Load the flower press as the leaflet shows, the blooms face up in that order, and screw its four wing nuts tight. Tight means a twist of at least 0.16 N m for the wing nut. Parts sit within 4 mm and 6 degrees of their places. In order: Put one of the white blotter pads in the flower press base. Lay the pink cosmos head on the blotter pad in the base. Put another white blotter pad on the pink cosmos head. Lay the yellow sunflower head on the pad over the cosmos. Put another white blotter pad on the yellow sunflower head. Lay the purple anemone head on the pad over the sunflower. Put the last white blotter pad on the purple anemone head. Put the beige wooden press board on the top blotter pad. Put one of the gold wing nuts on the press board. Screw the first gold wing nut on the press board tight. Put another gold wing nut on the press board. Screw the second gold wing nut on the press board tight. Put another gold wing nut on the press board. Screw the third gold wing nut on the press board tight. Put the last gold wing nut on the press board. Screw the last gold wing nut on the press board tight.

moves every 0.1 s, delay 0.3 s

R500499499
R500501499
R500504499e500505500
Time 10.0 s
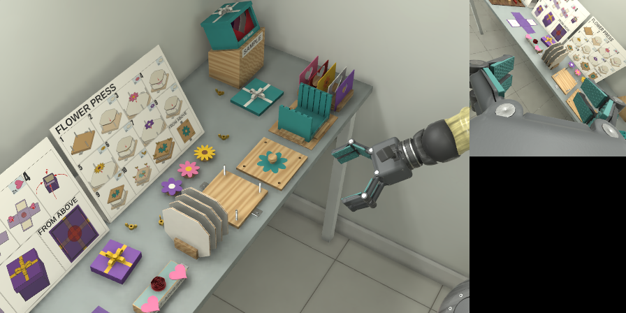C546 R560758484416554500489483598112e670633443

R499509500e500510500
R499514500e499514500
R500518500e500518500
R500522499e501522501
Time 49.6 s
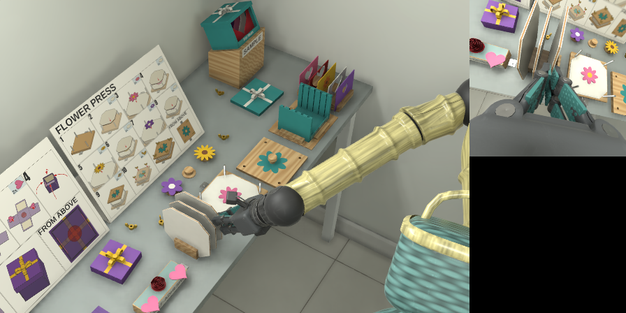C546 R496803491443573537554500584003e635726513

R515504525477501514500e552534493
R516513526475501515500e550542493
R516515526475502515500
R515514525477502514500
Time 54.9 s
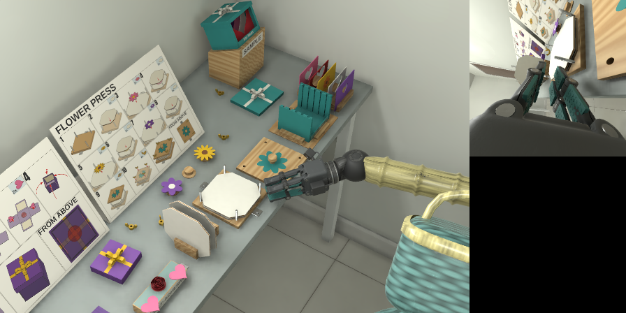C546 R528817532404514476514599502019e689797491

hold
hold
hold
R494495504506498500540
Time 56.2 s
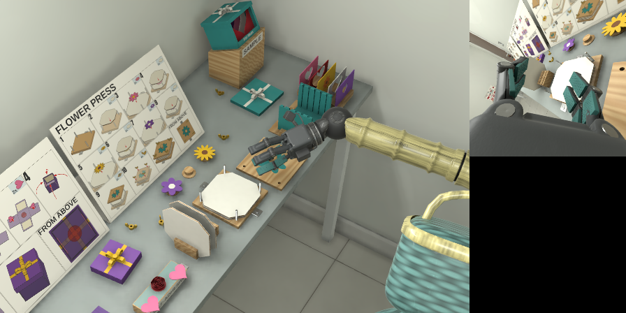C546 R516801543410528466511588545077e672791503

R471505523524490498500e458496514
R472506523524490499500
R472508523524489499500
R472509523524489498500
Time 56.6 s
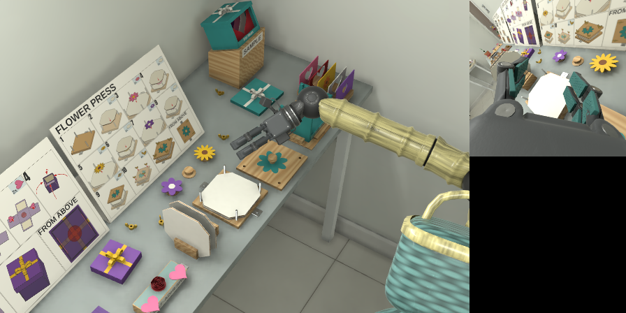C546 R502802554418544463500564577077e648789512

R472512523524490498500
R473512522523490499500
R476512520521491499500
R480511517519492499500
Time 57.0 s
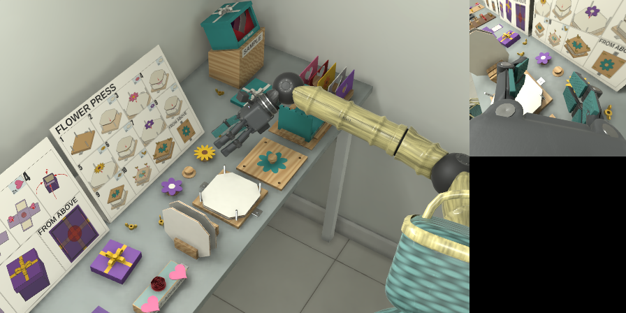C546 R490806564424557468486534593077e631787517

R486509512514495499500
R490505508509497499500
R495502504505499499500
hold
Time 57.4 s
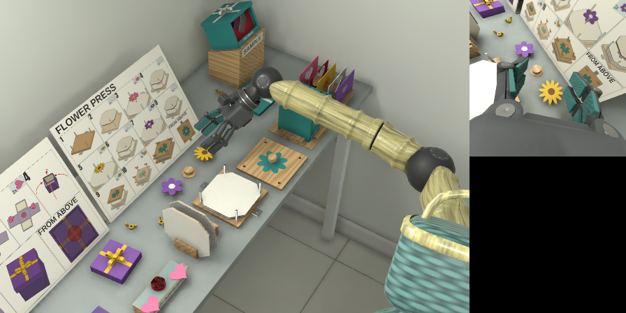C546 R480811572429566476472506596077e618785518

hold
hold
R500508500
R500515500
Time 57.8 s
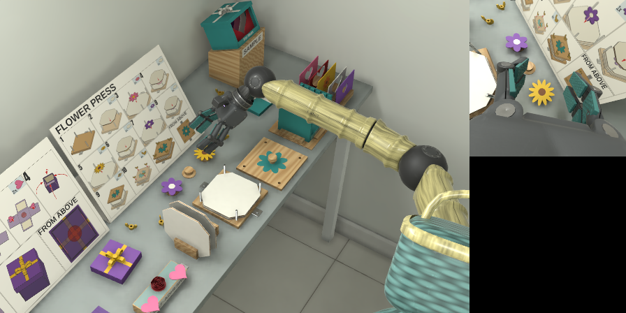C546 R478812574430568478471500596077e617784518

R500519501
R500517501
R500516500
R500512499
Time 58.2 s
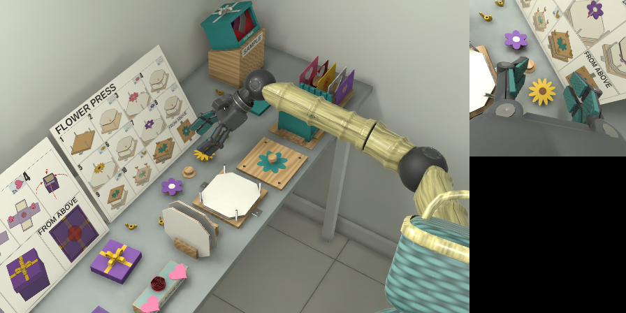C546 R478815574430568479471500596077e617786518

R500507499
hold
hold
hold
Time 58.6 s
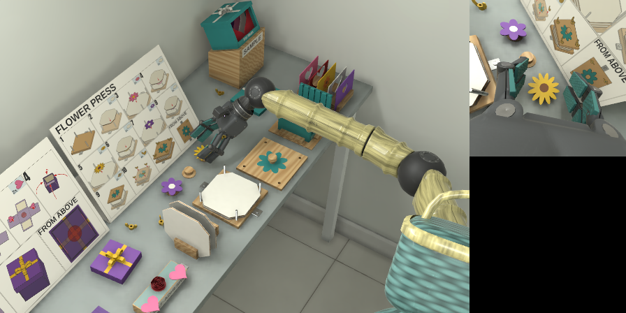C546 R479822575430568478471500596077e617789517

R500499500500500501478
hold
hold
hold
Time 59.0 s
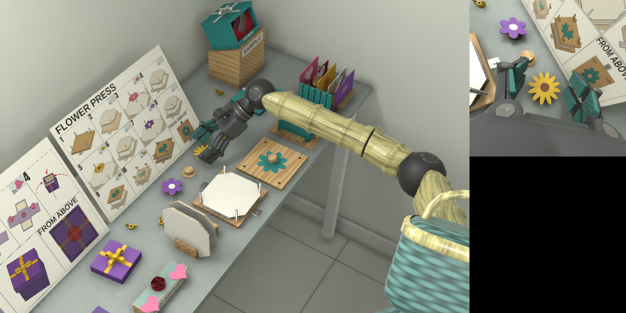C546 R479823575430568479471500596077e617789517

hold
hold
R500493500500499499495
R499480500
R502470493500502500500
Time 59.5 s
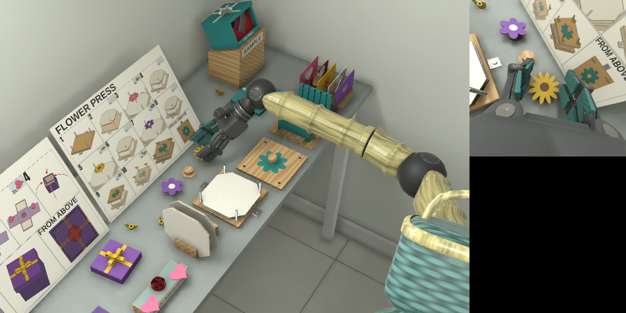C546 R479823575429567479471500596059e617789517

R509467480501505500500e527491501
R516475468500508500500e542494498
R520487460500510501500
R521497455499510501500
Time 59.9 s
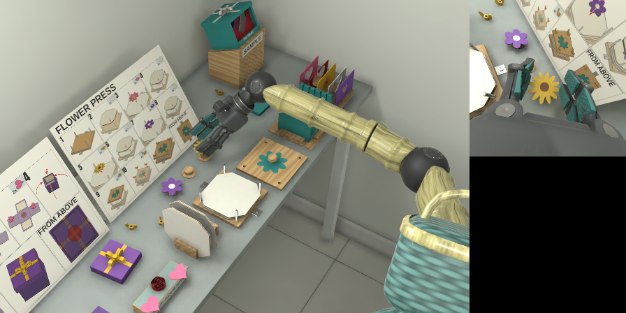C546 R480812571429568481474500597058e622785518

R522500452499511500500
R522501453499511500500e545495490
R522501454499511500500e539495490
R519506461499509500500
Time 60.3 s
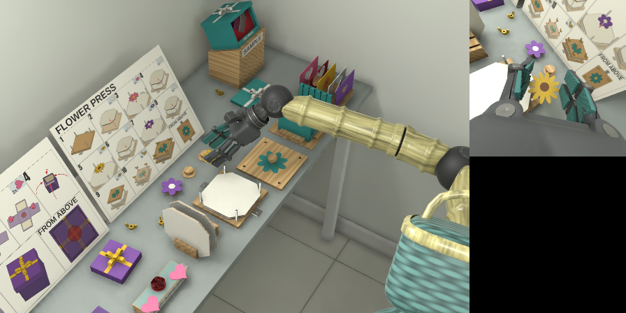C546 R489809553427568493490499600058e644782515

R513514473500506500500
R506520485
R502520494
R500514499
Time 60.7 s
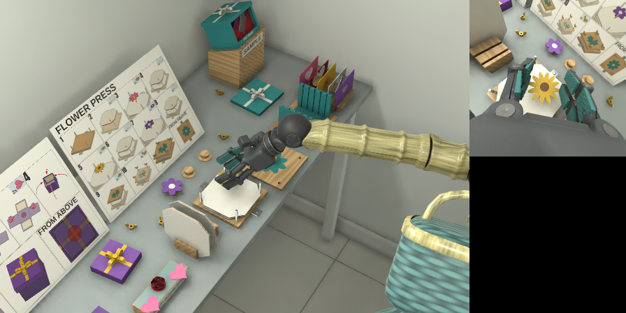C546 R497811537426567503504500600058e656780512

R500506500
hold
R500499500500501500500
hold
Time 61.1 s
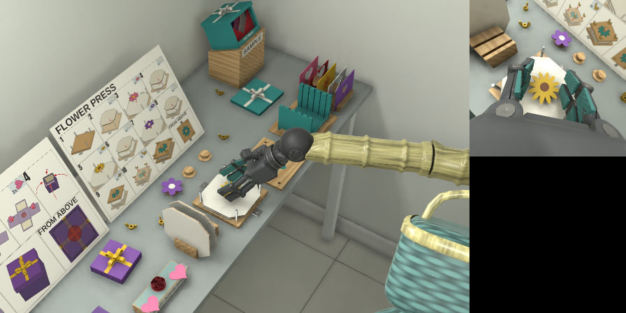C546 R498818535426567503504500600058e659782511

hold
R499502499
R499505499
R499506499
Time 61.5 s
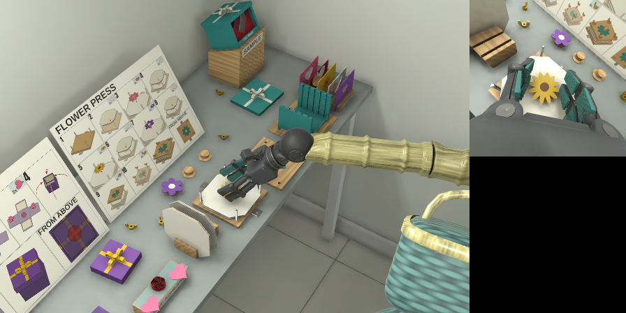C546 R498818535426567504505500600058e659782511

R500504499
R500502499
hold
hold
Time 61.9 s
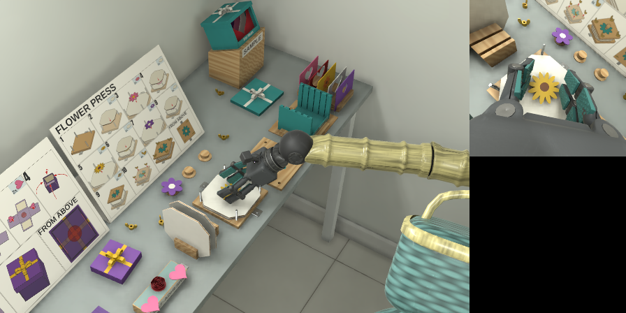C546 R498820535426567504505500600058e658783511

R500500500500500500512
hold
hold
hold
R499498500
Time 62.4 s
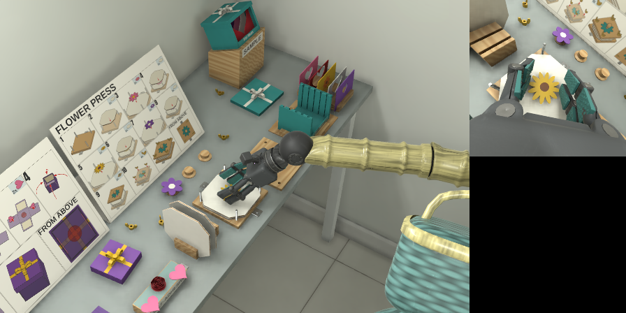C546 R498820535426567504505500600060e659783511

R499491500
R500483499e499496501
R500477499e500495501
R500477499
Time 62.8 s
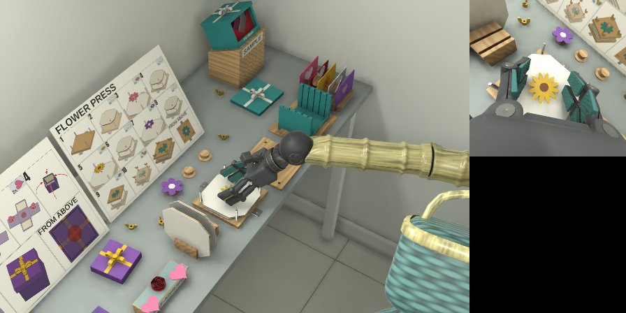C546 R498819535426567504505500600071e658782511

R499482500
R499488500
R499493499
hold
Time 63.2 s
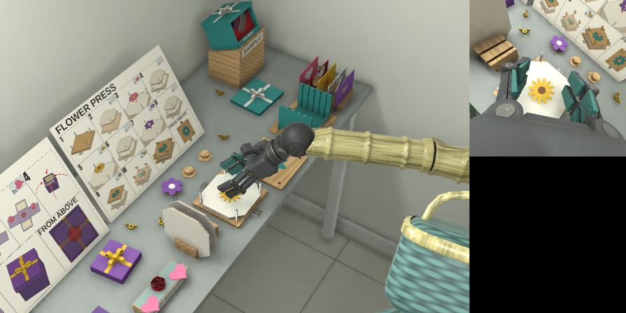C546 R498810535426567504505500600071e658779511

hold
hold
R502498487500504499460
R503494472500508499460
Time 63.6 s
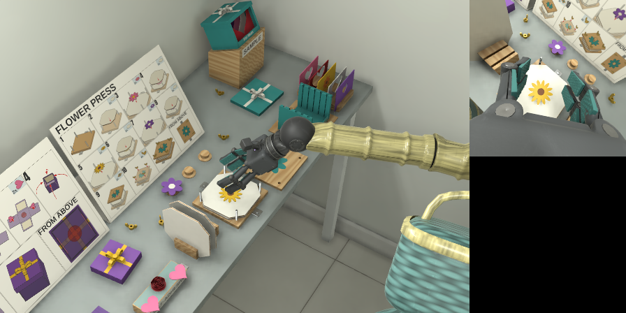C546 R498808535426567504505500600071e658779511

R504491459500511498460e505495499
R505490451499513498460e502498499
R505490449499514498500e497498501
R505489448499514498500e490496504
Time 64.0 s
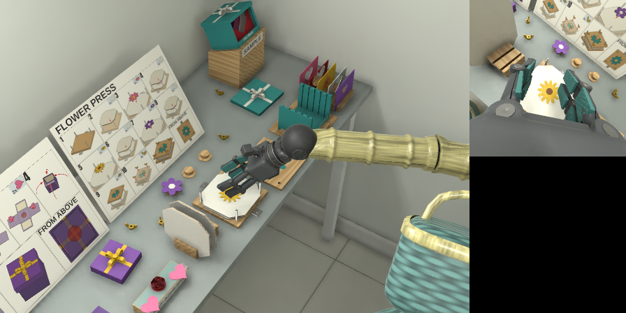C546 R499807527427568510513500599042e660777511

R504490447499514497500e481497507
R501491447499515497500e470498510
R495494452499514497500
R490498458499512497500
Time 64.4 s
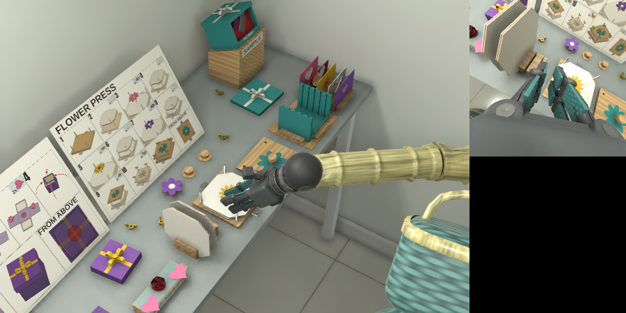C546 R502802502434571525536500593015e657776512

R489499470499508498500
R491500480500505498500
R496500490500503499500
hold
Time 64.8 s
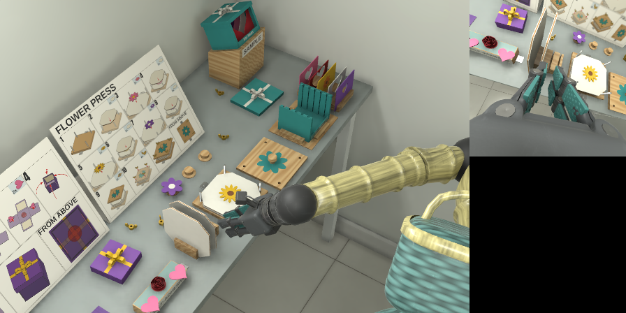C546 R500800486441572535551500586015e644775516

hold
hold
R495506504
R490512508
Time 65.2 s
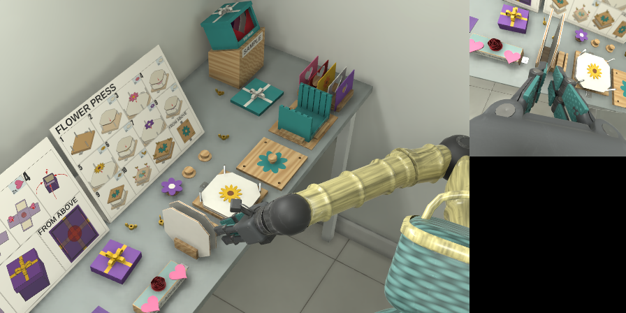C546 R499800482443573537554500584015e636775517

R489514508
R491512506e493510499
R492510505
R493509504
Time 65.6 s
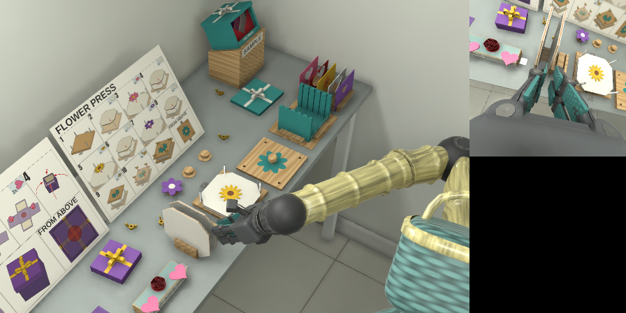C546 R496803484443573537554500584015e635776518

hold
R499501501
hold
hold
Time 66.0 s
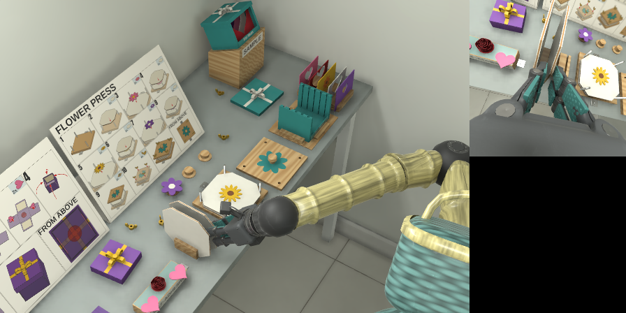C546 R493807486443573537554500584015e633779517

hold
hold
hold
R500500499500500500485
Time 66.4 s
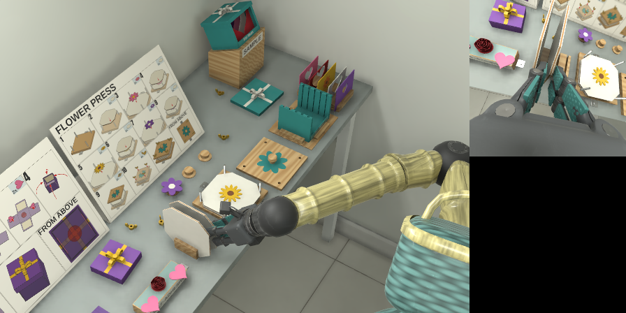C546 R493807486443573537554500584015e633780517

hold
hold
hold
R499493500
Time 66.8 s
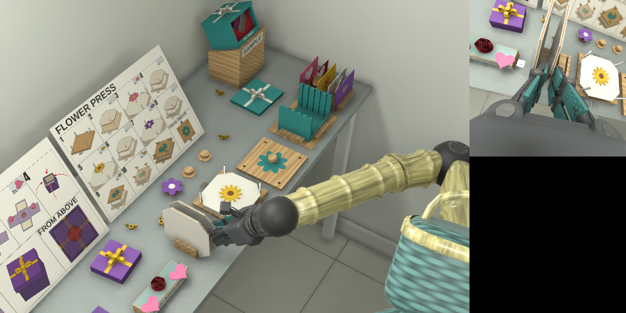C546 R493807486442573537554500584007e633780517

R499481500
R501470503498500501500
R505464508493501504500e515487499
R510473515487501507500e533500495
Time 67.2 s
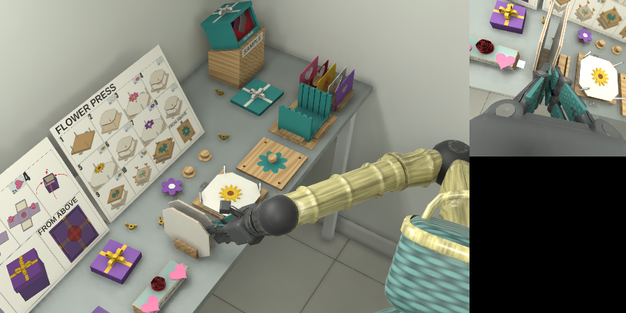C546 R492804486442573537554500584003e632777518

R514492522481501511500
R516507526478501513500
R517512527478501514500
R517513526477501514500
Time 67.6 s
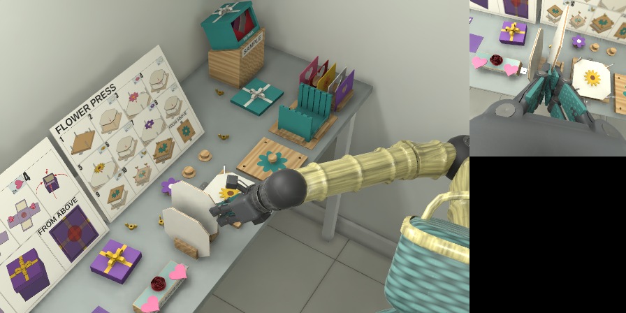C546 R495793491438573527554515582003e639774517

R516514526477502514500e545521479
R516514527478502514500e539521479
R517515527478501514500
R517514527477502514500
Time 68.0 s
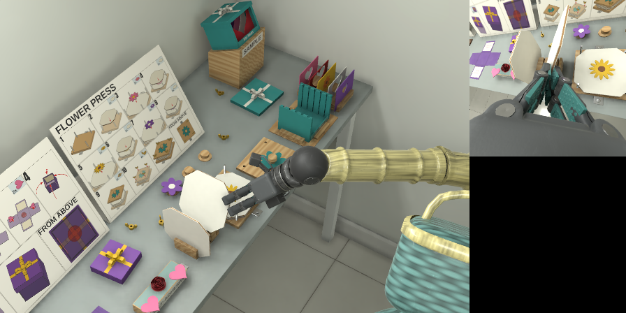C546 R502798502425566505549552570003e661782510

R517513527477502514500
R516514527478502514500
R516513527478502514500e512534482
R515513525479502513500
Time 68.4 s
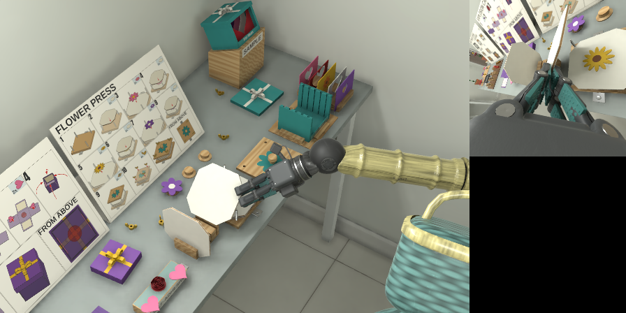C546 R509804514413548487538580546003e675790502

R513512522481501512500
R510509517485501510500
R507507511489501507500
R504504506494501504500
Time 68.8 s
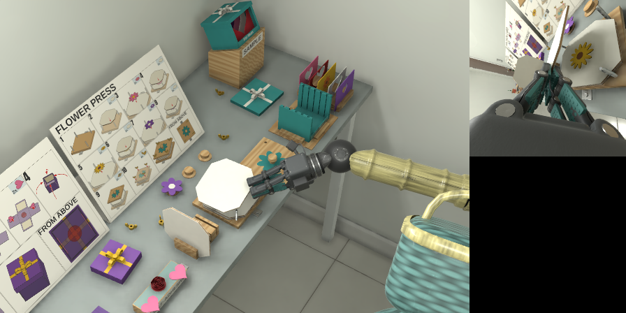C546 R516809525406525478521596517003e681802494

R501502502498500501500
hold
R499500499500500500500
hold
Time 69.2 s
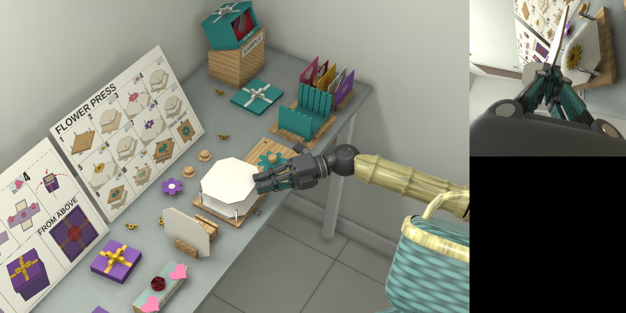C546 R519811530404513476513599503003e682811490

hold
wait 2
R499503499
R499508499500500501500
R499512499
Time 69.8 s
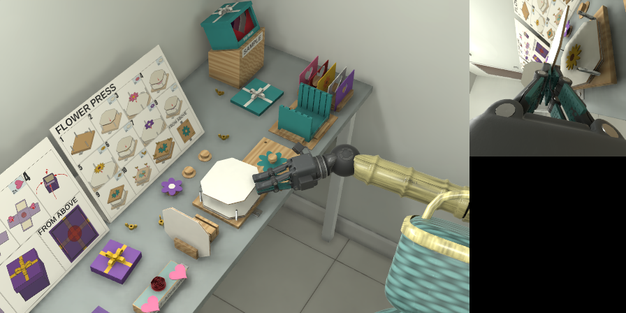C546 R519811530404513476513599503003e682811490

R500513500
R500513500
R499513499
R499512499
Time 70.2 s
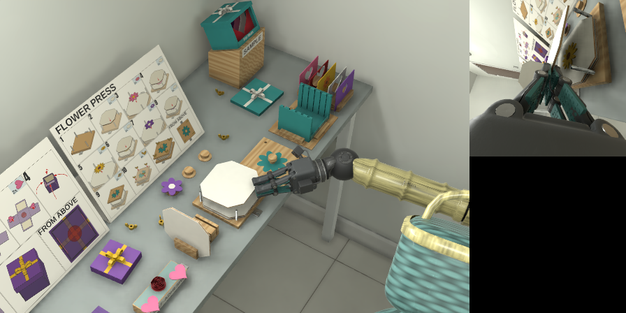C546 R519815530404512476512599503003e681813489

R500511500
R500506500
hold
hold
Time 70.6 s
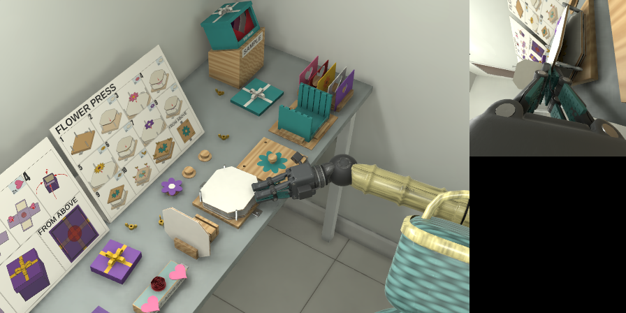C546 R519821530404512476512599503003e681815488

R500500499500500500510
R500500499500500500505
hold
R499499500
R503499501
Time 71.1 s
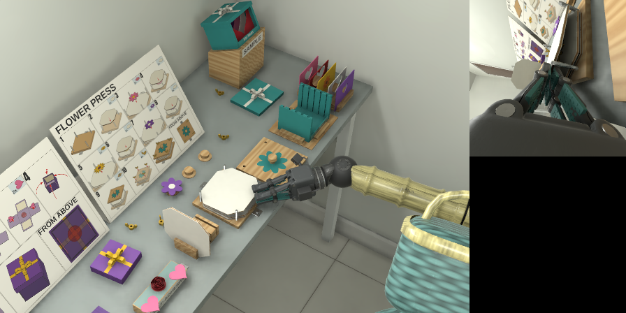C546 R519822530404512476512599503003e681816488

R510500502
R516499503
R519497503
R516488503
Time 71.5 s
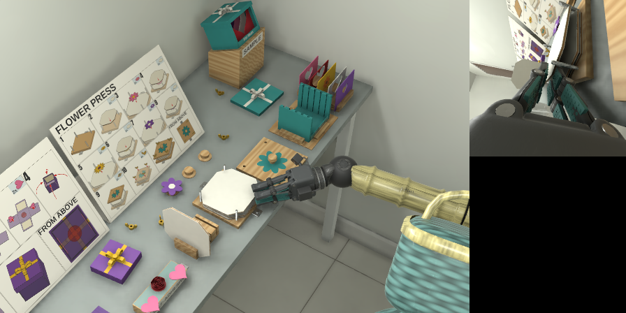C546 R519822530404512476512599503011e681816488

R511475502
R506469501
R503475500
R501485501
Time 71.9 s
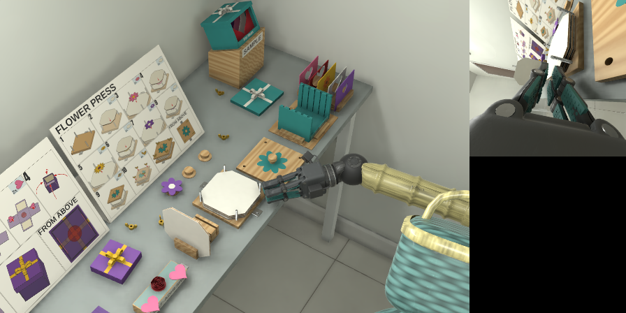C546 R527820532404512476512599503011e687813486

R500494500
hold
hold
R489494501506497499540
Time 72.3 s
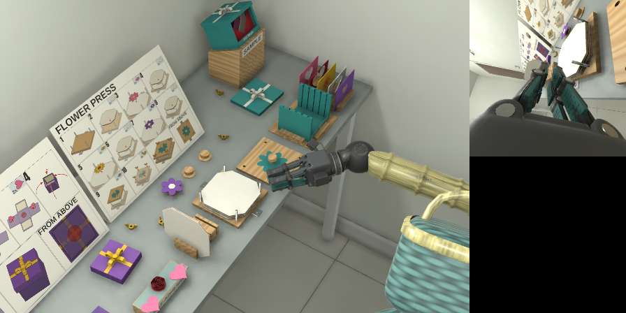C546 R529809532404513476512599503011e689808487

R478489502514495498540
R467485504520492497540e466500523
R462483504524491496540
R459486505526491496521
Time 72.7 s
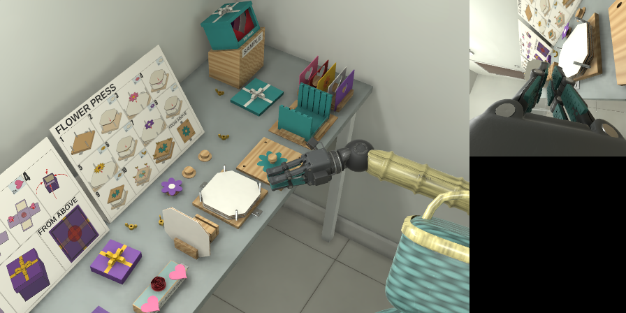C546 R527808532404514475512599506015e687807488

R458491506526491496500
R456497505526490496500
R456501505526490496500
R456504506526491496500
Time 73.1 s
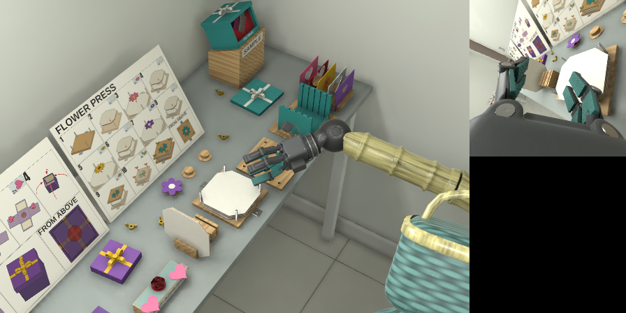C546 R510802534409529469513588545076e665805502

R456505506526491496500e453491517
R456507506526491496500e453492514
R456509506526491496500e454491512
R456511506526491496500
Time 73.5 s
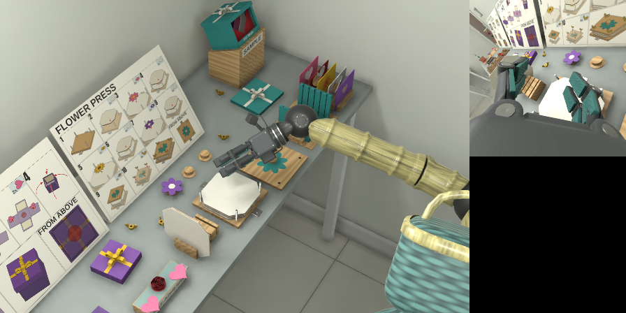C546 R493802537415543470509567573076e650803508

R458514506526491496500
R462514505524492496500
R467513504521493497500
R475509504516495498500
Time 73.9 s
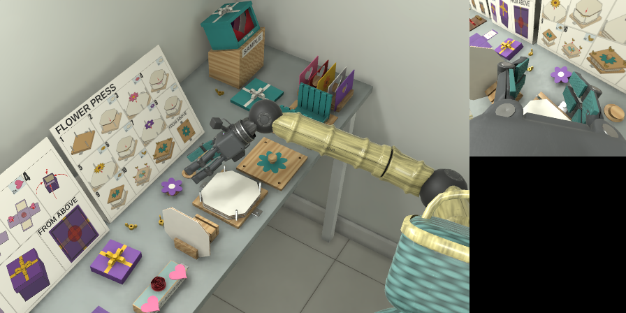C546 R474806540422558478499535594076e629799514

R484506502511497499500
R493503501
R498501500502500500500
hold
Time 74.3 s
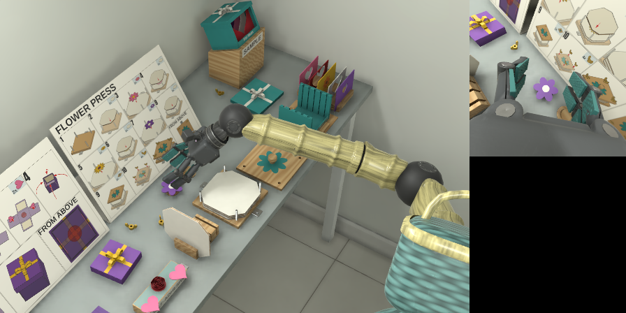C546 R459812541426567488488505599076e615795516

hold
R500507500
R501514500
R501518500e501511497
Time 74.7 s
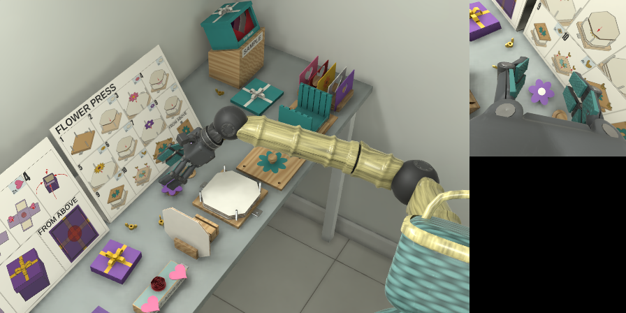C546 R457812542427567491487500599076e613795516

R500517500e500511497
R500516500500501499500e500508498
R500512500
R500506499500500500500
